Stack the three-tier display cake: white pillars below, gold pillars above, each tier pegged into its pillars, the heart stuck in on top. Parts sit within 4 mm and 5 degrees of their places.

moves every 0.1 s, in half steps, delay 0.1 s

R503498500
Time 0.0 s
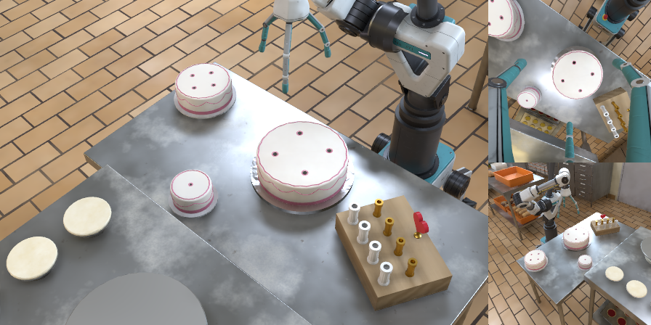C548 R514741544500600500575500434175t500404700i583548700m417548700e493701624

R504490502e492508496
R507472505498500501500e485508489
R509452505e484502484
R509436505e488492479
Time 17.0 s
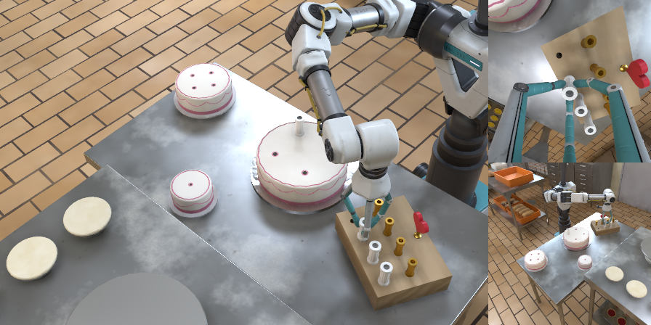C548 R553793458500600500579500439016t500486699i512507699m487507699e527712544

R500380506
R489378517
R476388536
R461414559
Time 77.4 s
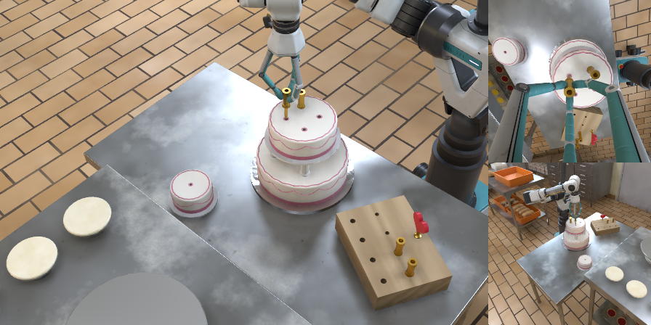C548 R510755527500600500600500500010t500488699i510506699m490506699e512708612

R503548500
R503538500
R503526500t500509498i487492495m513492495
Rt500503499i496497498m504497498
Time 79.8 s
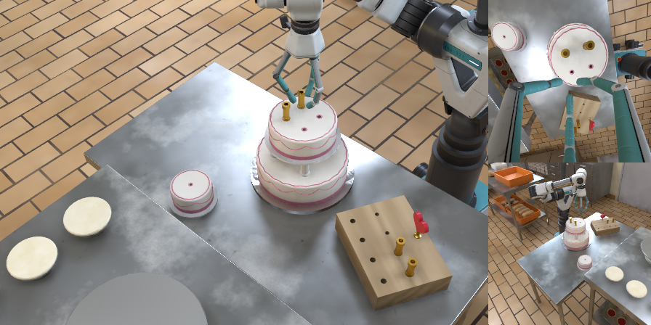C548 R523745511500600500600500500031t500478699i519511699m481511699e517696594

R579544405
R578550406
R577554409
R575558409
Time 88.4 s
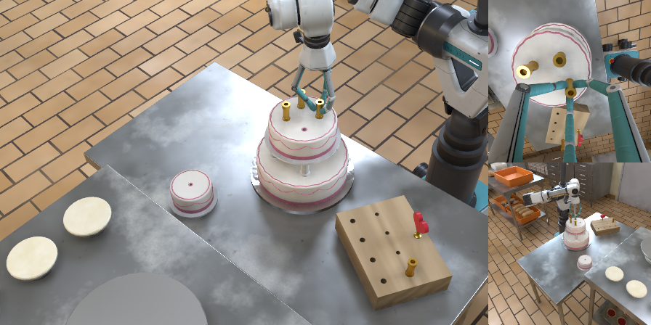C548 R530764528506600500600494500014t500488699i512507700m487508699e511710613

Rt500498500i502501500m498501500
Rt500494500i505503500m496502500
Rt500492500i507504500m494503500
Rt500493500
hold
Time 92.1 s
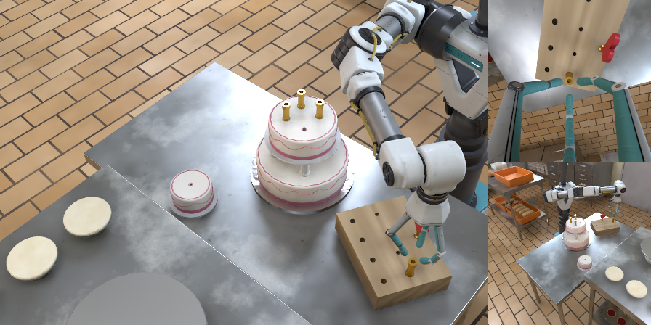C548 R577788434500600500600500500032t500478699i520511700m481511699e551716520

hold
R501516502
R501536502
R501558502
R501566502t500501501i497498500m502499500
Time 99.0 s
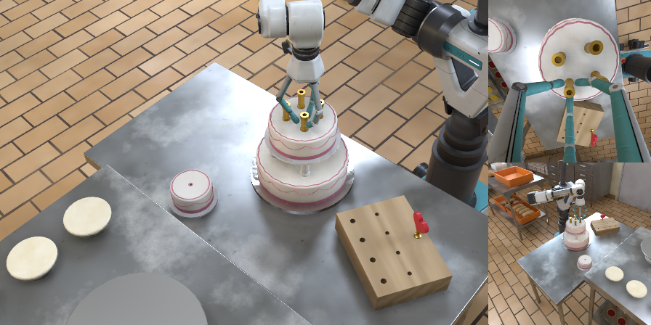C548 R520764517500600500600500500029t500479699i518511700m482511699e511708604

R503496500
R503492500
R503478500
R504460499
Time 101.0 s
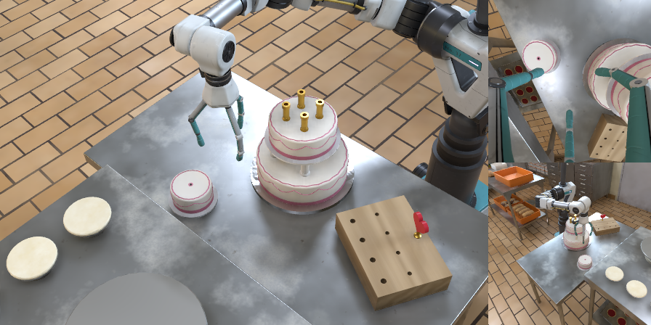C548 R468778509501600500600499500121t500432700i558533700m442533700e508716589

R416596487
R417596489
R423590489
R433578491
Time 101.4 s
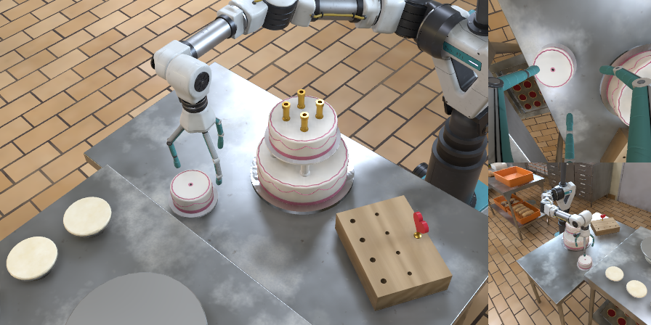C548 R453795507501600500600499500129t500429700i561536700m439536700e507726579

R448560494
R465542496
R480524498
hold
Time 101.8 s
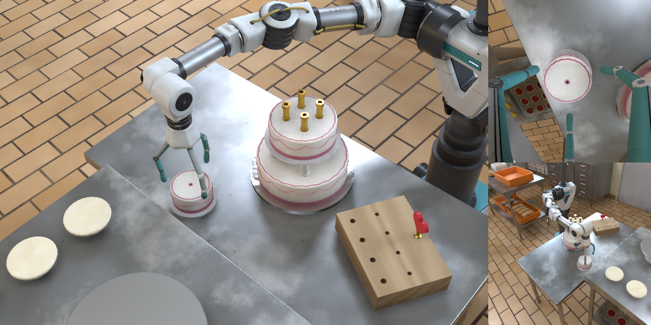C548 R445804506501600500600499500129t500429700i561536700m439536700e507733572

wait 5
R506496500
hold
hold
R504496499
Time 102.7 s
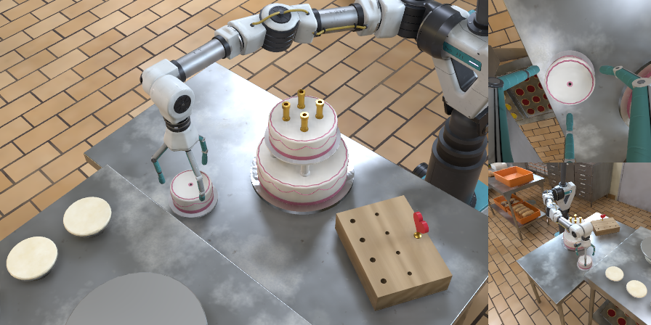C548 R445804506500600500600500500129t500429700i561536700m439536700e507733572

hold
hold
hold
R507510502
R508524501
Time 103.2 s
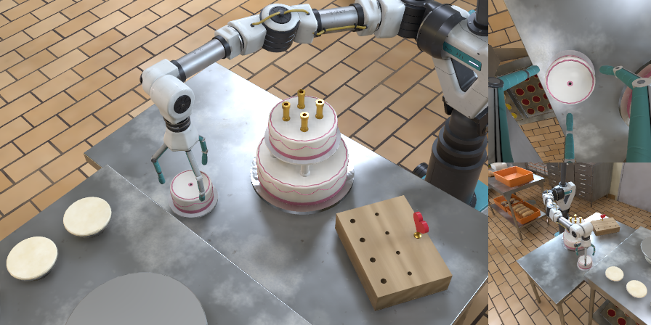C548 R445804506500600500600500500129t500429700i561536700m439536700e507733571

R508542501
R506548500t500502500i499499500m501499500
R504542502t500508500i494496500m506496500
R504530502t500511500i491494500m509495500
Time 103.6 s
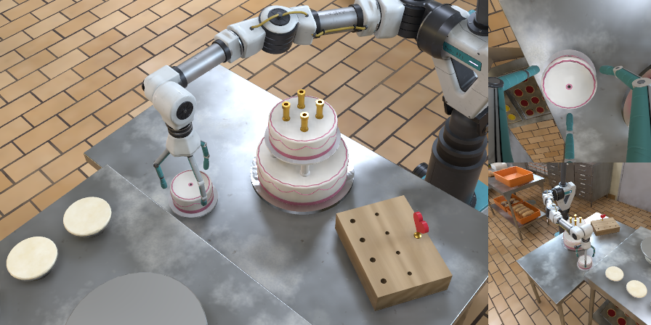C548 R445811506500600500600500500127t500430700i561535700m439535700e507737572

Rt500511500i491495500m510495500
Rt500502500i491495500m510495500
Rt500503500i496498500m503498500
Rt500509500i488493500m510493500
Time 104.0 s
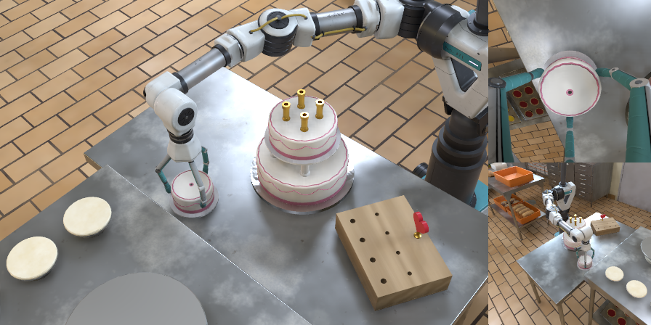C548 R446814506500600500600500500109t500439700i553530700m448530700e507738573

Rt500517499i480488499m519489499
Rt500517499i479487498m521488498
Rm521488499
R503494500
R506476500
R506452500500498500500i479486499
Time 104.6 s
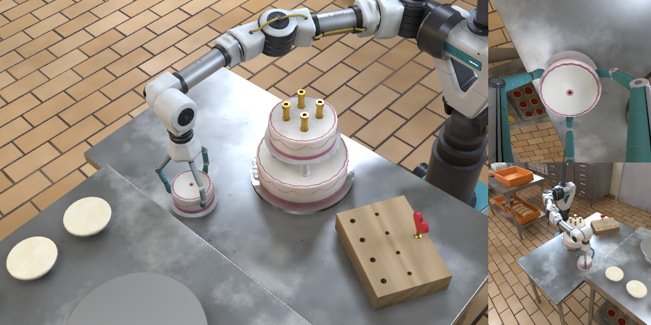C548 R445814506500600500600500500106t500441699i551530700m449530700e507738573

R513414503500494500500
R522384505500490500500
R536368509500486500500
R546364511500482500500e509430524
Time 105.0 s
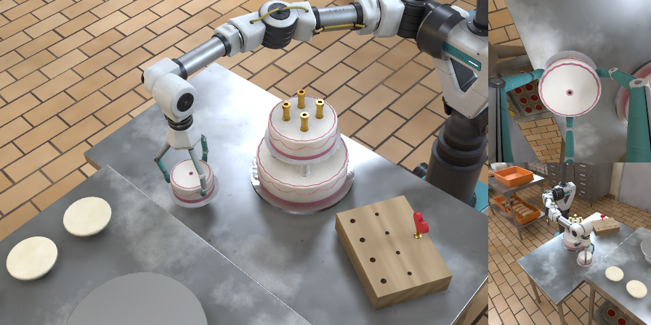C548 R448797506500600500600500505106t500441699i552530700m449530700e507729575

R555368516500480500500
R562372518500480500500
R568376519500478500500
R574380519500476500500
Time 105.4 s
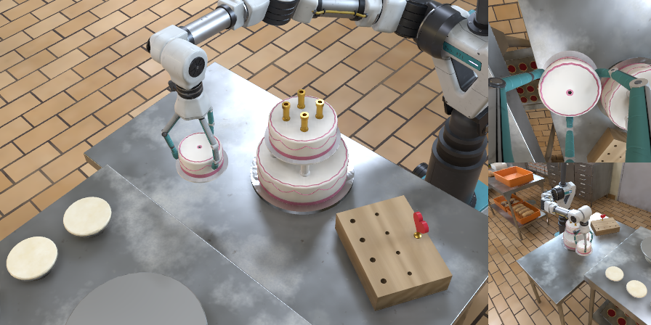C548 R457776509500600500599500517106t500441699i552530700m449530700e509716583

R579382520502476499500
R585386523502476499500
R590390523502476499500
R594398525500476500500
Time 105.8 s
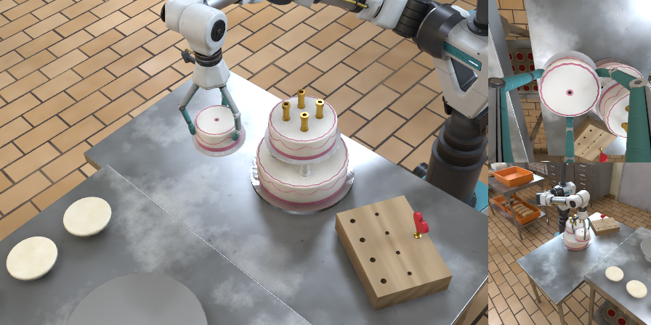C548 R471757513500600500595500531106t500441699i552530700m449530700e511707590

R603410529500476500500e517458546
R612422531500476500500e518460550
R622442533502478499500e522458554
R628462534502478499500e520468559
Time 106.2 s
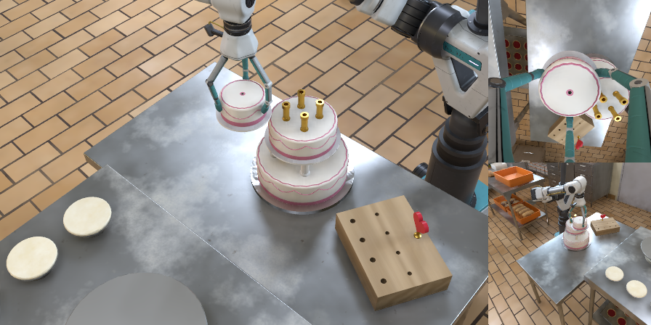C548 R489743518499600500590501544106t500441699i552530700m449530700e515699599

R630488534502480499500e513484559
R629506535500482497500e506500560
R616516533500486497500
R600514529500490497500
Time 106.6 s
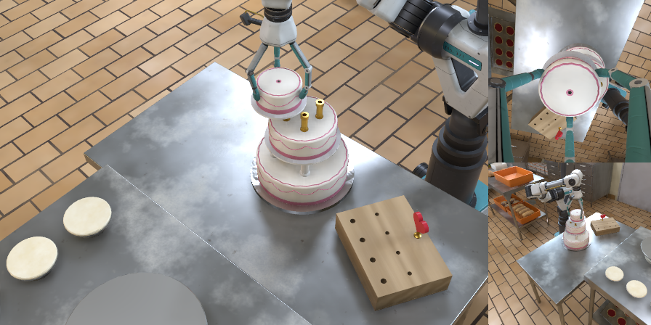C548 R510743524499600500584501554106t500441699i552530700m449530700e517697609

R576510519
R552506512502496499500
R529502507
hold
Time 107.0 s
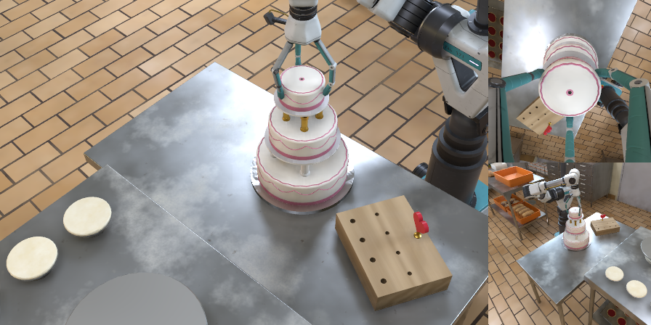C548 R520745527500600500583500556106t500441699i552530700m449530700e517697612

hold
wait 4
R503498497
hold
Ri480486499m521489499
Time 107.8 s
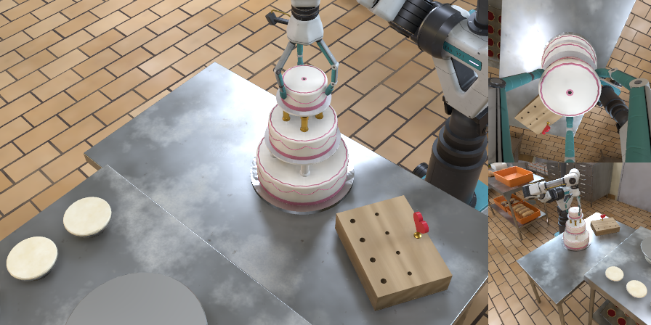C548 R520745527500600500582500557106t500441699i552530700m449530700e517697612

hold
hold
R502502499499498498500
R502510499
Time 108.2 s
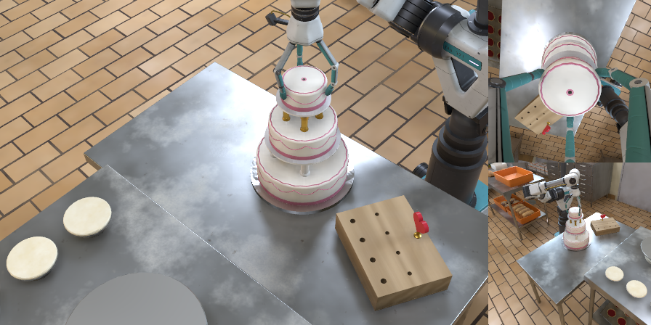C548 R520745527500600500582500557106t500441699i552530700m450530700e517697612

R500518500m519487499
R500520500
R502518499
R503514497
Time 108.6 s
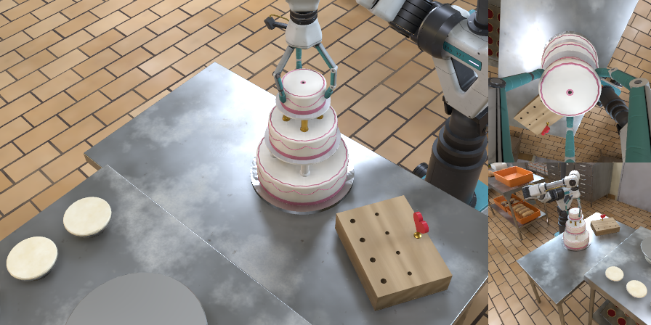C548 R520748527501600500582499557106t500441699i552530700m449530700e516699613

hold
hold
hold
Rt500508500i489493500m510494500
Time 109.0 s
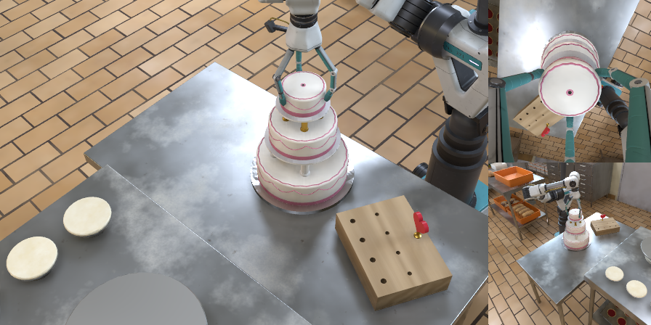C548 R520750527501600500582499557107t500440699i553530700m449530700e516700613

R503500500t500499500i500500501m500499500
Ri501500500m499500500
R503498500t500499500i501501500m499501500
R503496500t500498500i501501500m499501500
R503494500t500497500i502501500m498501500
R503492500t500492500i507504500m493504500
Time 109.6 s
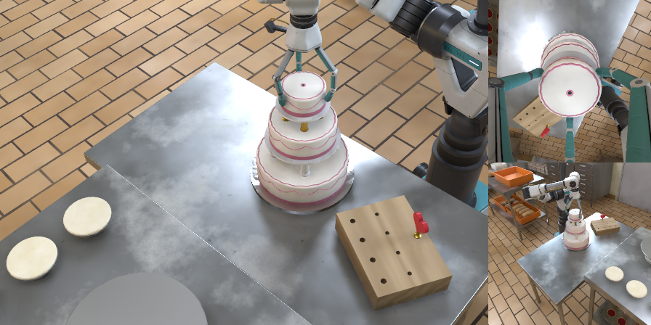C548 R520750527501600500582499557112t500438699i554531700m447531700e516700613

R503488500t500491501i507504500m492504500
R504472499m494503500
R506454498t500498500
R511434491e515472490
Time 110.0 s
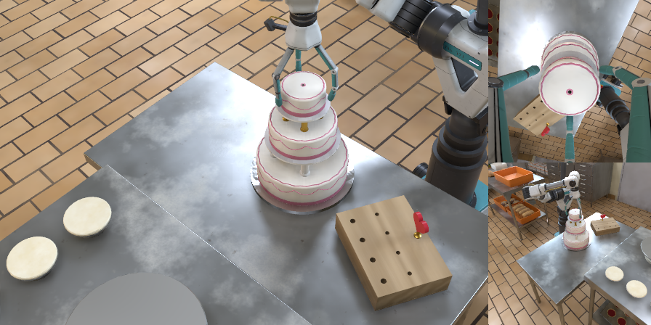C548 R520747527501600500582499557129t500428700i561535700m439535700e517698612

R520426483500502500500t500501500i499500500m502499500
R542434460500504500500t500507500i494497500m507496500
R565452437500506500500t500512500i491495500m510494500
R582480421501508502500t500511500i491495500m510494500
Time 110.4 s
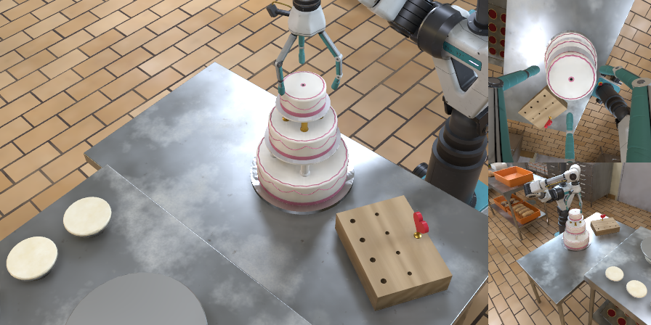C548 R524736523501600500583499556119t500433700i558533700m444533700e520691605

R591504413501510502500t500512500i491495500m510494500
R591528413500510500500t500512500i490495500m510494500e515480425
R590544414499512498500t500512500i490494500m510494500
R585558418498512501500t500512500i490494500m510494500
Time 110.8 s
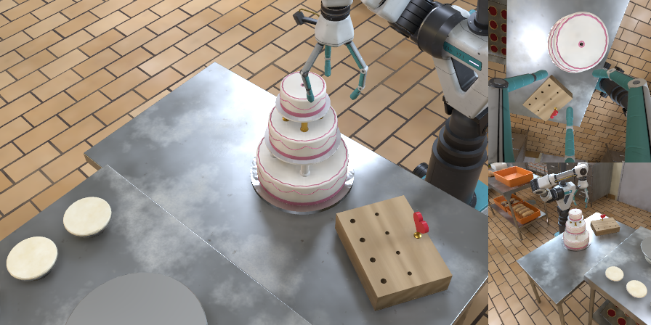C548 R539737508500600500586499551088t500450700i545526700m457525700e524687591

R582566421498512501500t500512500i490494500m510494500
R581572422500512500500t500512500i490494500m511494500
R578574424499514498500t500512500i489494500m511494500
R577576427499514498500t500512500i489494500m511494500e518508419
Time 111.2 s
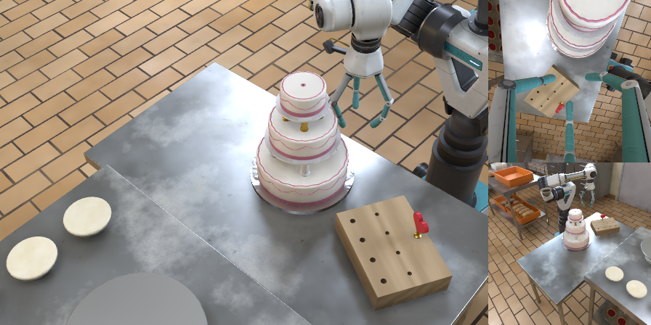C548 R552749495500600501589500545057t500466700i532519700m470517700e526687577

R577578427499514498500t500505500i490494500m505497500
R577578427498512501500t500504500i495497500m504497500
R576580428498512501500t500504499i497498499m504498499
R574582430498512501500t500509498i491495497m511494497
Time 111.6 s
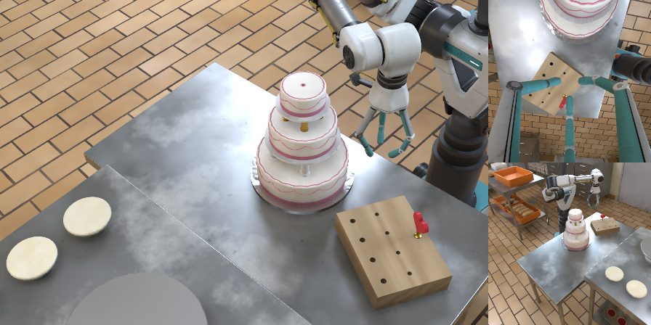C548 R565762482500600501593500538036t500476700i522513700m479512700e531688562

R574582430499512498500t500500501i499499500m501500500
R573582428499510498500t500497501m497502501
R571578430500508500500
R565570437498506501500
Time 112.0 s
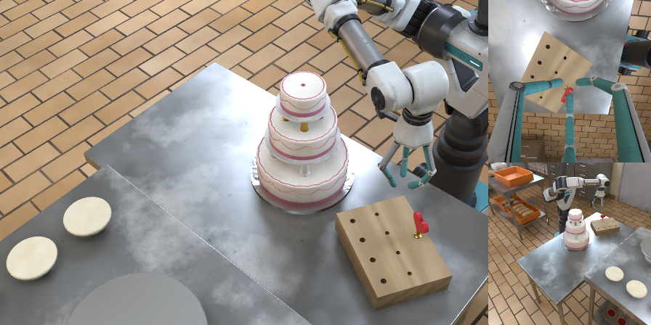C548 R577777470500600501595500531032t500477700i519511700m481511699e537693546

R556558448498506501500m499500500
R540542464
R526528475
hold
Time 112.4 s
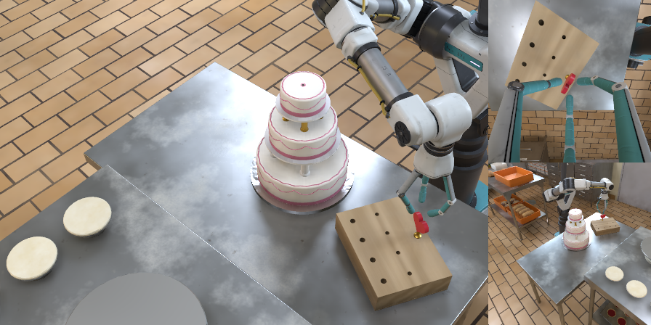C548 R586787461500600501596500528033t500477700i520511700m480512699e543697537

R507506496
R504500499
hold
hold
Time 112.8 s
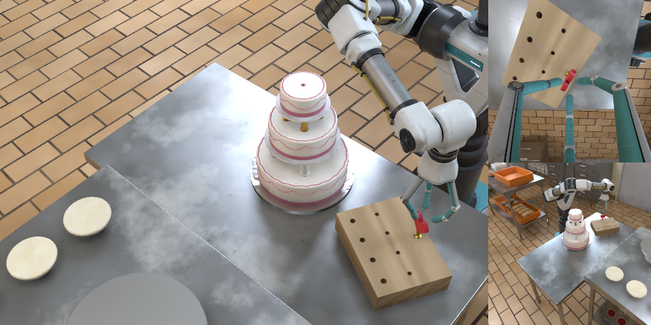C548 R587788460500600500596500528033t500477700i520511700m480512699e543698536

hold
R501512502
R501526502
R501542502
R503548500t500503500i497498500m502499500e495518491
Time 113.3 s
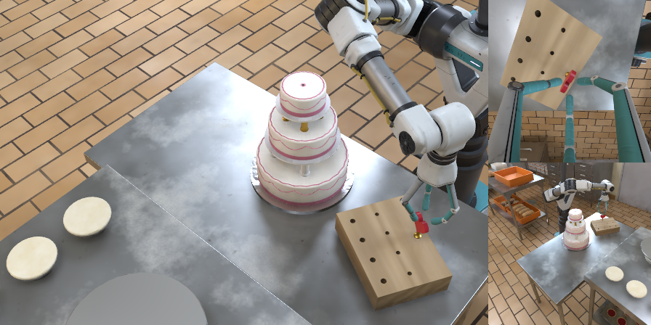C548 R587792461500600500596500528033t500477700i520511700m480512699e543700536

R504542502t500509500i495497500m507496500
R503532500t500506500m509495500
Rt500505500i495497500m504498500
Rt500504500i495497500m503498500
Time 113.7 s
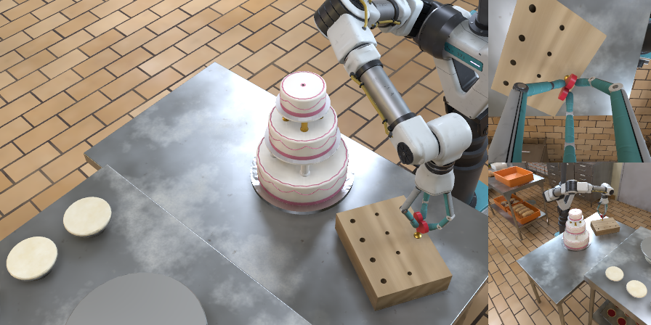C548 R587798461500600500596500528018t500484700i514508700m487507699e542701534

R503500500t500511497i488493496m511493496
Rt500521491i476486488m525486488
Rt500533484i464478478m537478478
Rt500539480i463475475m537475475
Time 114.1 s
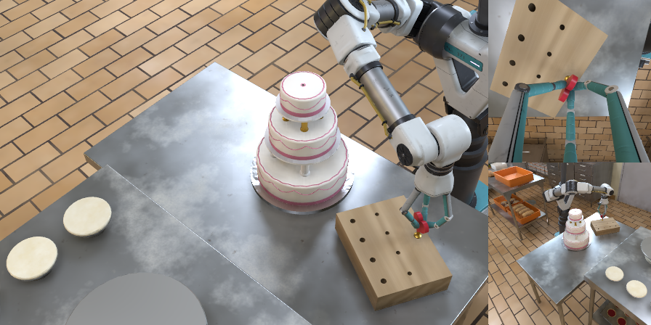C548 R587799461500600500596500528004t500488698i504505697m496505696e542702534

Rt500539480i463474475m536473475
Rt500538481i464473475
Rt500537482i464472475m535472476
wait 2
Ri465471475m534471475
R504494499
R504476499
R503452500t500538481i466471476m533471476
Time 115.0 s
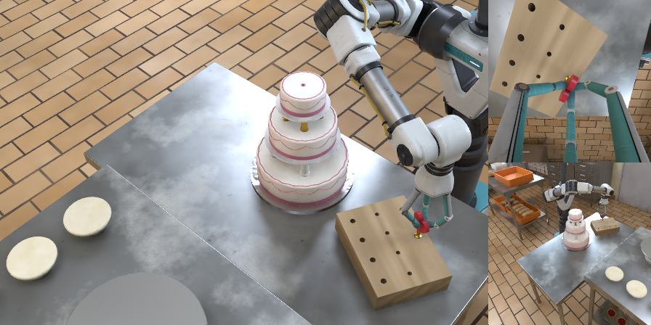C548 R587799461500600500596500528003t500489698i504505696m497505696e543701534

R501418502
R498394507499498498500
R487372516500494500500
R476368528500490500500i467470476m532470477
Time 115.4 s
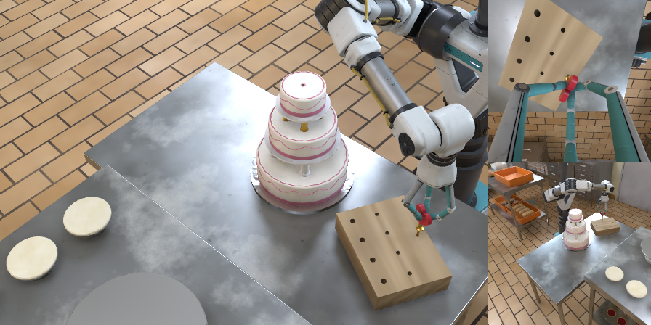C548 R587785461500600500596500529003t500489698i504505696m497505696e543695539

R465384540500486500500
R456392547500486500500
R450396555500484500500i468470477m531470478
R445396559501484502500
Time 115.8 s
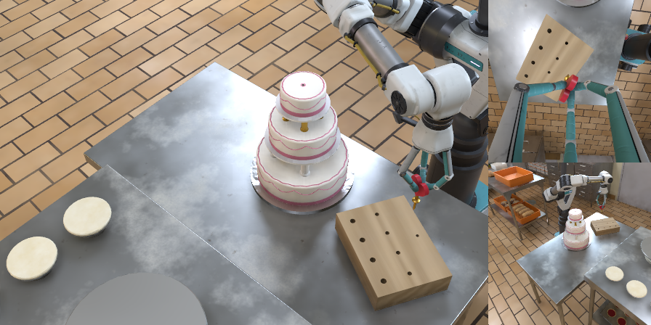C548 R580765468500600499593500536003t500489698i504505696m497505696e539688550

R441402563503482500500e475474570
R438406566503482500500i469470477m529469478
R437408568501482502500
R434410571501480502500
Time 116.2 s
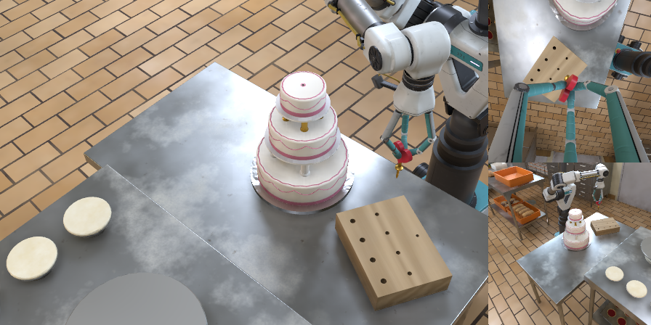C548 R569749479500600500589500546003t500488698i504504696m497504696e535684563

R433414572501480502500
R431416574500480500500t500540480i470470478m528469478
R430420575500480500500
R429422578501482502500
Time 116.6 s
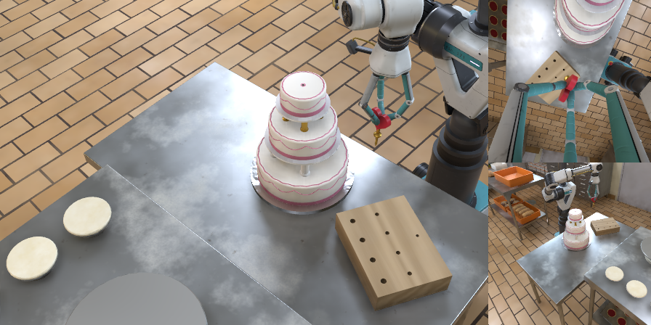C548 R557734491500600499583500556003t500488698i504504696m497504696e530683576

R426428580501482502500i471470478m527469479e484498568
R425434581501482502500e485500570
R420444585501482502500
R419456587501484502500i472469479m526468480
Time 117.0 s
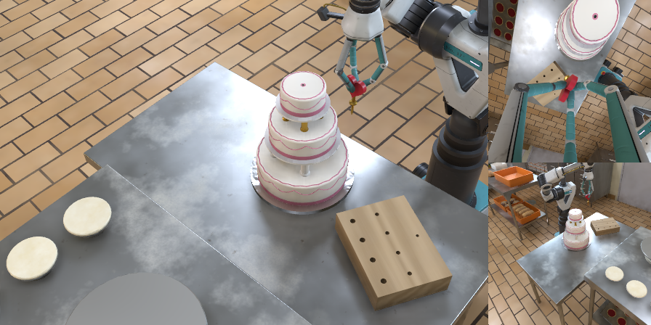C548 R544722505500600499576500565003t500488698i504504696m497504696e527683588

R417478585501486502500
R423498583501488502500
R431512574501490502500
R442516562503492500500i474469480m525468480e487522566
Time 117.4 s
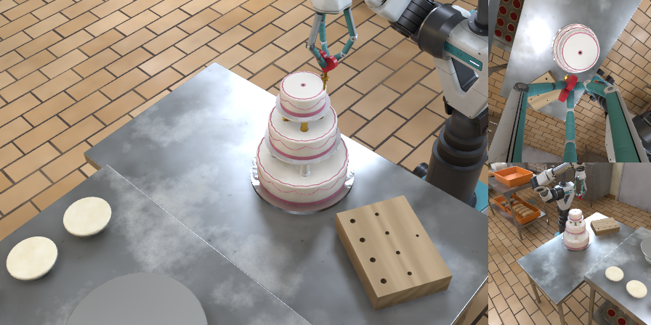C548 R529719520500600500571500571003t500488698i504504696m497504696e523687600

R458514546e497510552
R475510532500496500500e502502540
R487504516m524468481
R497500505
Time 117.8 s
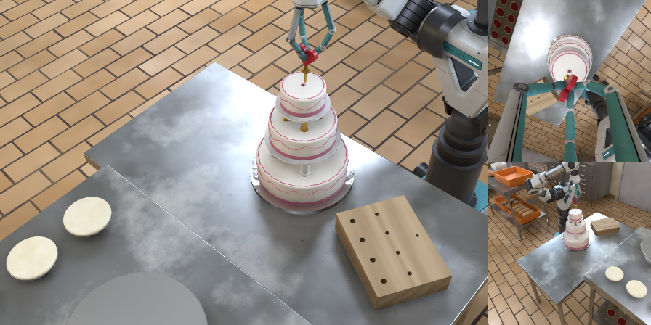C548 R522721527500600500568500573003t500487698i504503697m497504696e523688608

R500498500501500502500
R504496499t500541479i475469480m523468481
hold
hold
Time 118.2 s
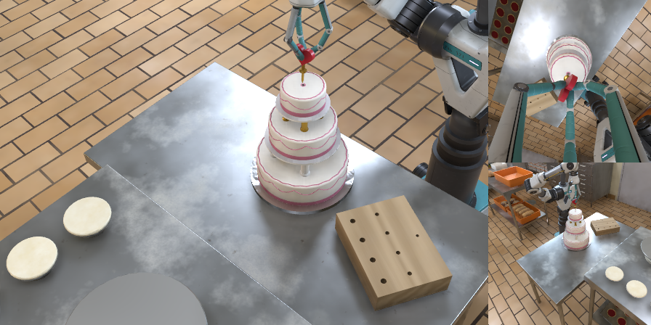C548 R521722528500600500568500573003t500487698i504503696m496503696e523688608

R503506500500500497500
R501514502500502494500
R501524502
R501528502
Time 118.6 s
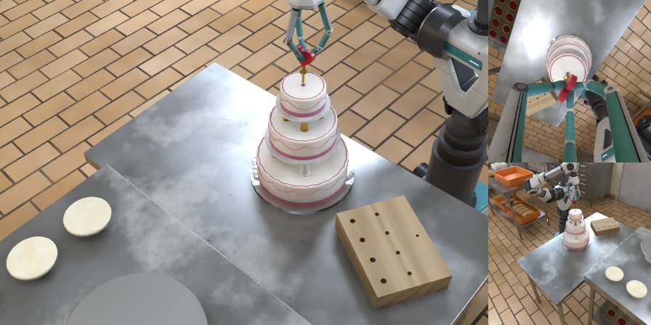C548 R521724528502600500569498573003t500487698i504503696m496503696e522689608

R503530500502500499500
R504530499
R500540497
R499546498t500539482i461477474m539476474
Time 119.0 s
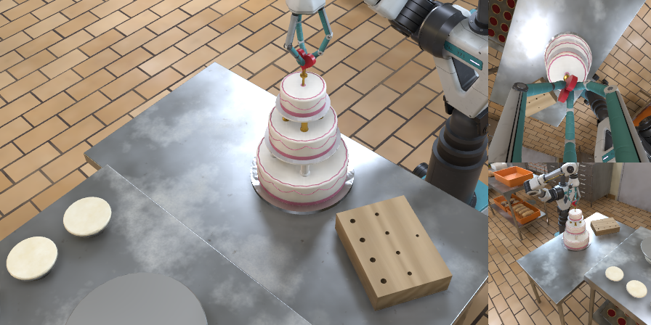C548 R522727528502600500568498573002t500487697i504503696m496503696e521691609

R496552498
R497554500
R499550498
R499546498
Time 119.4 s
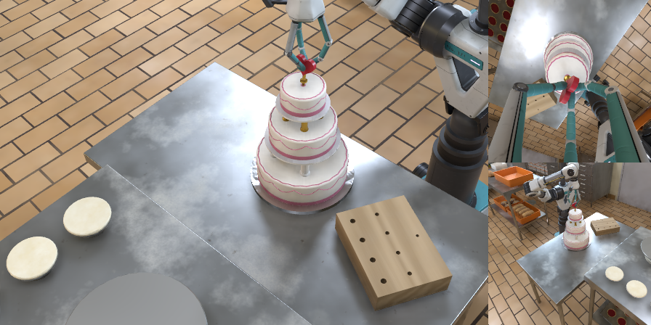C548 R521732528502600500569498573003t500490696i503506696m497506696e519694610

R500538500
hold
hold
hold
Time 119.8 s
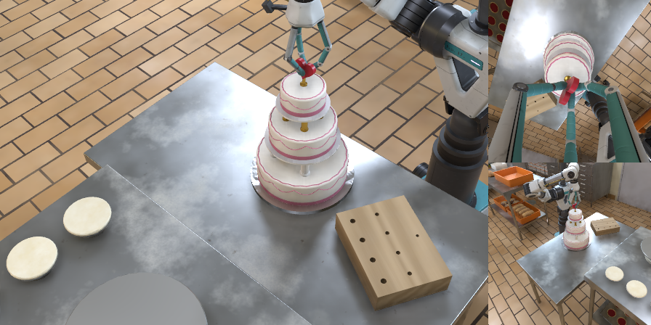C548 R521734528502600500569498573003t500489696i503505696m497505696e519695611

R500526500t500542479i456471468m544471467e498506507
R500530500t500545476i453469463m548469462
Rt500546476i452469462m548468461
Rt500546476m549468461
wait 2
R498516501t500525490i473482485m527482484
